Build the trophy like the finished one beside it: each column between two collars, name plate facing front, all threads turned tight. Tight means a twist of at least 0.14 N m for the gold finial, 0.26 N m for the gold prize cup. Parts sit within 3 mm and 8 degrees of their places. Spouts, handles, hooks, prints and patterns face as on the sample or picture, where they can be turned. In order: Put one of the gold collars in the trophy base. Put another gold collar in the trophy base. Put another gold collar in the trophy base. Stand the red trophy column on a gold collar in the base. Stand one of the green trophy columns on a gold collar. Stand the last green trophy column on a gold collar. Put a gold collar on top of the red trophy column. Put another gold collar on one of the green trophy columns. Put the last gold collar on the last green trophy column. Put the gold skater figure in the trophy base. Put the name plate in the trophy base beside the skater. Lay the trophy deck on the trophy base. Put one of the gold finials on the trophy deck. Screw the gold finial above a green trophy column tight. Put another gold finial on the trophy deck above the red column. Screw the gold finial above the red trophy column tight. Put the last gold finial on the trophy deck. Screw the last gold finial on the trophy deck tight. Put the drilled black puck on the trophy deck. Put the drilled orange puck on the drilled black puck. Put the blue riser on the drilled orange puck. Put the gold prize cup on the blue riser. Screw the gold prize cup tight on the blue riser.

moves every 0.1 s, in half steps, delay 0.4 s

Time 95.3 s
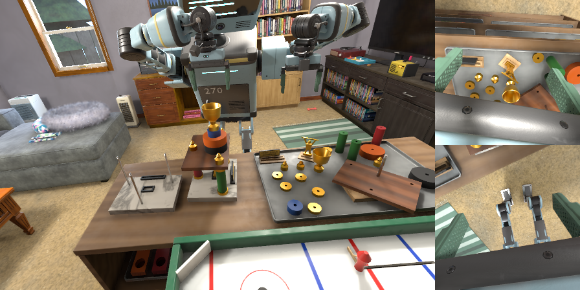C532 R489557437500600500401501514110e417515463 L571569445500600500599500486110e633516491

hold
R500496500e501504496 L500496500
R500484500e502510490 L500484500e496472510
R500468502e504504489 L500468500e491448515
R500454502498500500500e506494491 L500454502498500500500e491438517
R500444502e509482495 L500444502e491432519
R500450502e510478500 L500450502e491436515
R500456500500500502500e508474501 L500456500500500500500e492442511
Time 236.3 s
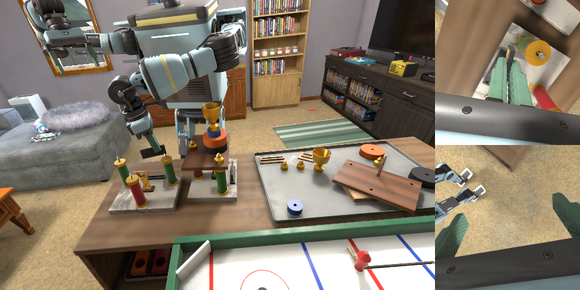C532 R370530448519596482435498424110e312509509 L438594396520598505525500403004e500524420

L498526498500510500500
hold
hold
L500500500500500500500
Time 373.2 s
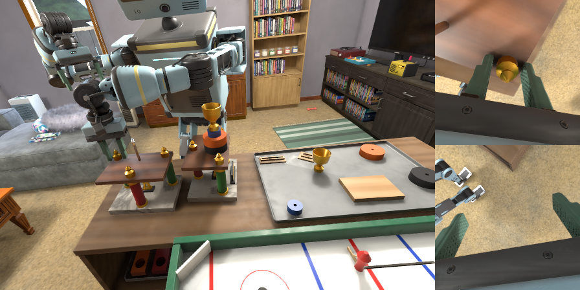C532 R370545448519596482435499424110e311539495 L408592389500600500404500473037e480536418

L500500500500392500500
L500500500500394500500
L500500500500394500500
L500500500500394500500e500496500
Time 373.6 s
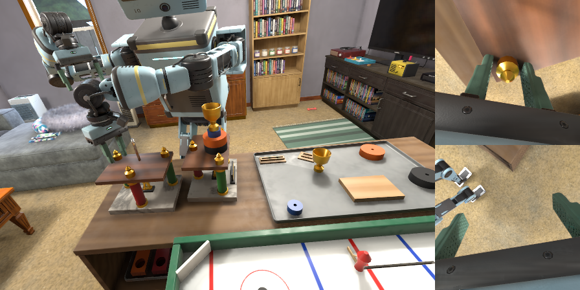C532 R371545448519596482435499424110e311539496 L408592389500600500452500412037e479537418

L500500500500394500500
L500500500500392500500
L500500500500394500500
L500500500500394500500e500498500
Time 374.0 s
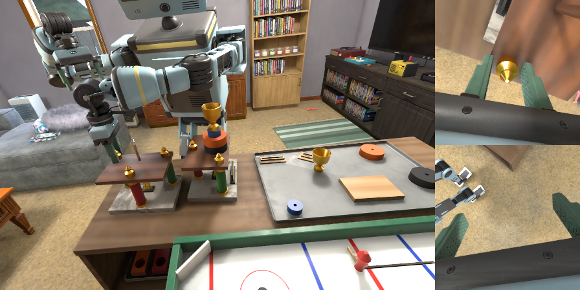C532 R371545448519596482435499424110e311539496 L408592389500600500529500404037e479537418

L500500500500394500500
L500500500500394500500
L500500500500392500500
L500500500500392500500e502498500
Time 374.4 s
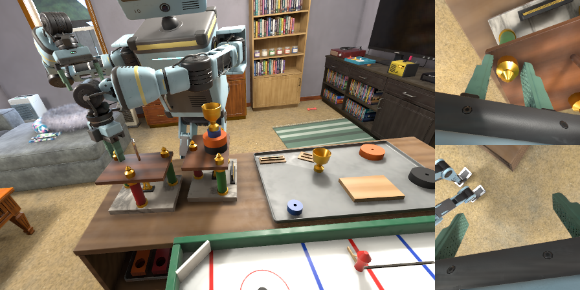C532 R371545448519596482435499424110e311539496 L408592389500600500588500453037e479537418

L500500500500398500500
L500500500500416500500
L500502500500438500500
L500500500500466500500
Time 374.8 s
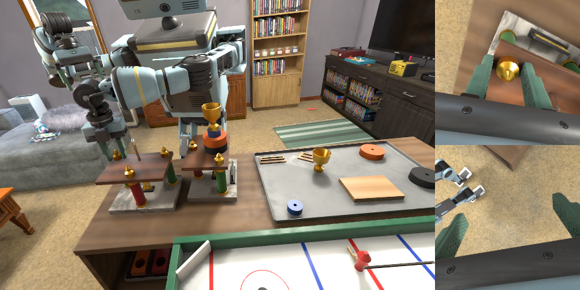C532 R370545448519596482435499424110e311539495 L408592389500600500595500530037e479537418

hold
hold
L500500500500500500487
hold
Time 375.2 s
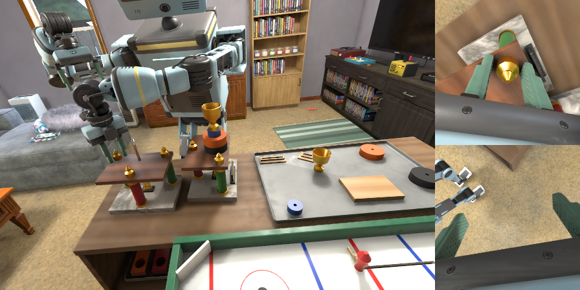C532 R370545448519596482435499424110e311539495 L408592389500600500565500576037e479537418

hold
hold
hold
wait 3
L500500500498504500500
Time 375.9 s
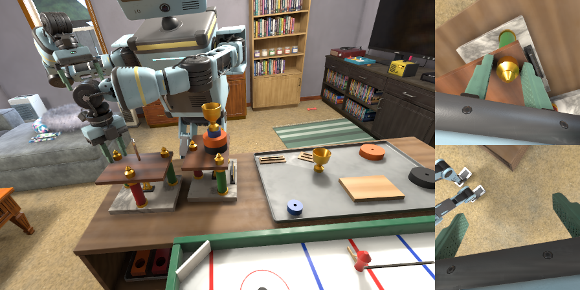C532 R371545448519596482435499424110e311539495 L408592389500600500564500577031e479538418

L500500500500522500500
L500500500500546502500e502494498
L500500500500574502500
L500500500500596500500
L500500500500604500500
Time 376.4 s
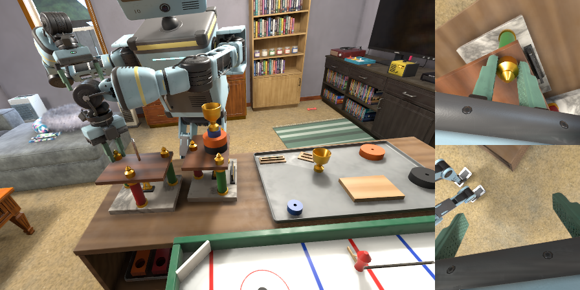C532 R370545448519596482435499424110e311539495 L408592389501600500566500575026e479537418

L500500500500606500500e500496498
L500500500500606500500
L500500500500608500500
L500500500500608500500
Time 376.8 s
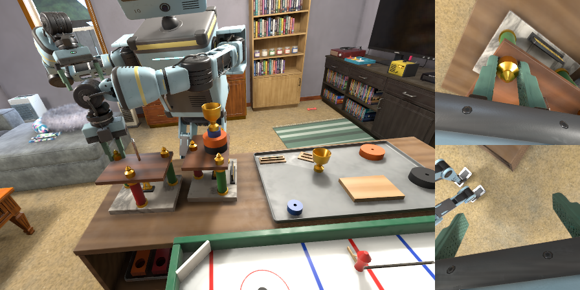C532 R371545448519596482435499424110e311539496 L408592389500600500596500526026e479537418

L500500500500606500500e500494500
L500500500500606500500
L500500500500608500500
L500500500500608500500
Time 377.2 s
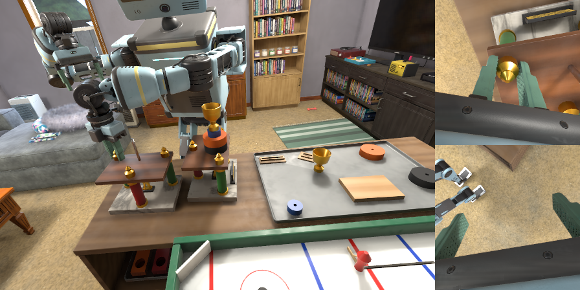C532 R370545448519596482435499424110e311539495 L408592389500600500587500450026e479537418

L500500500500606500500e500496500
L500500500500606500500
L500500500500606500500
L500500500500606500500
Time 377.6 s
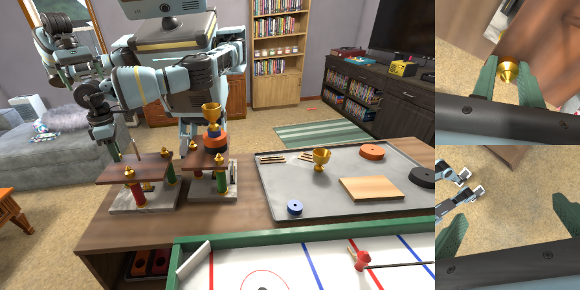C532 R371545448519596482435499424110e311539495 L408592389500600500525500403026e479537418

L500500500500606500500e498494500
L500500500500608500500
L500500500500608500500
L500500500500606500500
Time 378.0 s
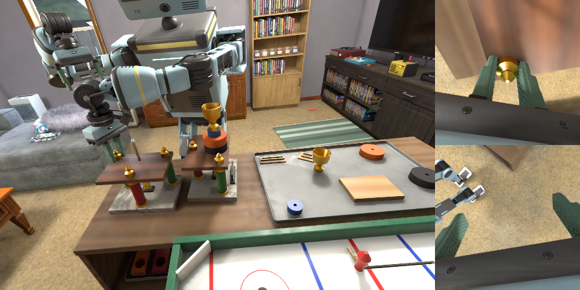C532 R370545448519596482435499424110e311539495 L408592389500600500450500414026e479537418

L500500500500606500500e500496500
L500500500500606500500
L500500500500608500500
L500500500500608500500
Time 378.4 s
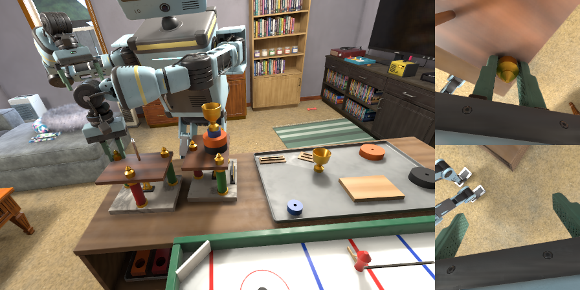C532 R370545448519596482435499424110e311539496 L408592389500600500403500475026e479536418

L500500500500604500500e500496500
L500500500500584500500
L500500500500560500500
L500500500500534500500
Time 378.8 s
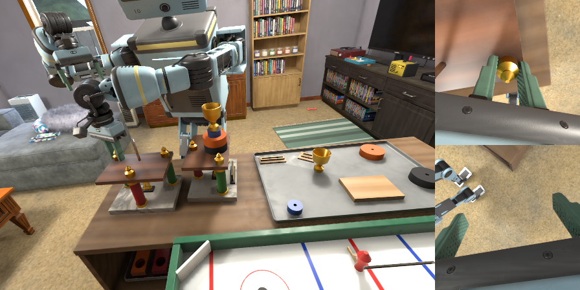C532 R370545448519596482435499424110e311539496 L408593389500600500414500551026e479536418

hold
hold
hold
L500500500500500500511
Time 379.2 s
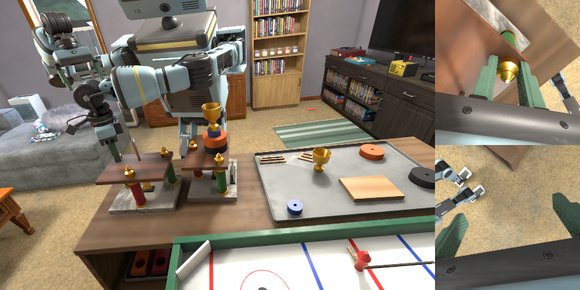C532 R370545448519596482435499424110e311539495 L408593389500600500454500589026e479536418

hold
hold
hold
L500500500500488500500
L500500500500466500500
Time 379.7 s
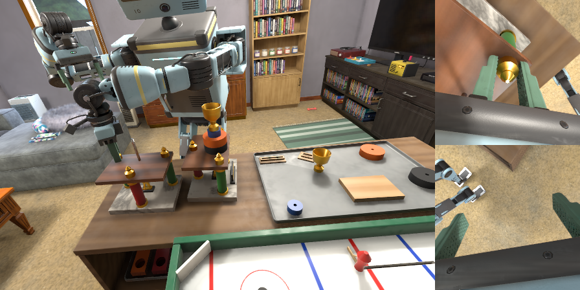C532 R370545448519596482435499424110e311539495 L408593389500600500456500590027e479536418

L500500500500440500500
L500500500500414500500e500496500
L500500500500398500500
L500500500500394500500
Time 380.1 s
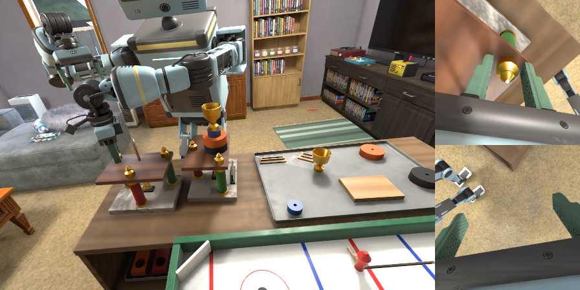C532 R371545448519596482435499424110e311539495 L408592389500600500454500589037e479536418

L500500500500394500500
L500500500500394500500e500496500
L500500500500394500500
L500500500500394500500
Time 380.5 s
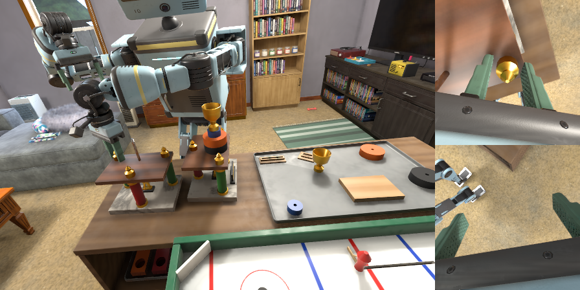C532 R371545448519596482435499424110e311539496 L408592389500600500412500548037e479536418

L500500500500394500500
L500500500500392500500e500496500
L500500500500392500500
L500500500500394500500
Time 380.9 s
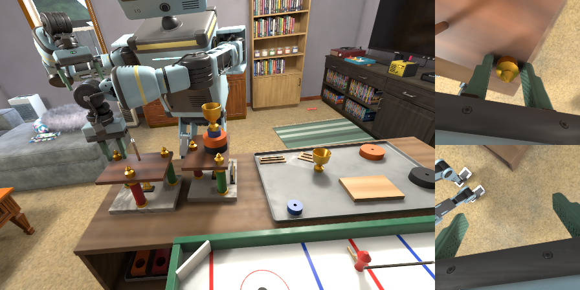C532 R370545448519596482435499424110e311539496 L408592389500600500404500472037e479536418

L500500500500394500500
L500500500500394500500e500498500
L500500500502394500500
L500500500500394500500
